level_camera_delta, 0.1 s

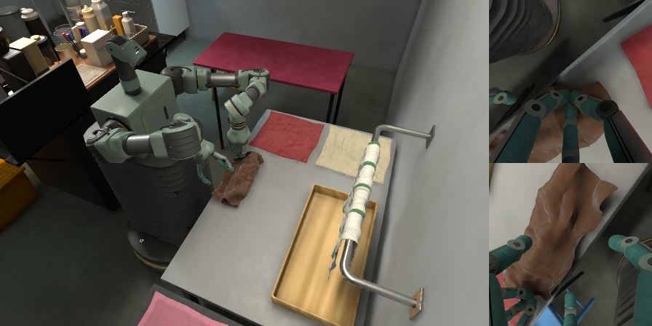R -138 942 837, 52 82 -24, -75 57 33, 108, tips 0 -62 146, 54 31 147, -53 31 147. L -58 944 938, 0 100 0, 58 0 82, 0, tips 0 7 149, 8 -4 149, -8 -4 150. Base. Camera 1769, -3 73 68, 100 4 0

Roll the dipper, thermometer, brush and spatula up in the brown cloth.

R500500500t500499500i500500500m500500500 L504488501500500500510t500483491i479511487m521511487
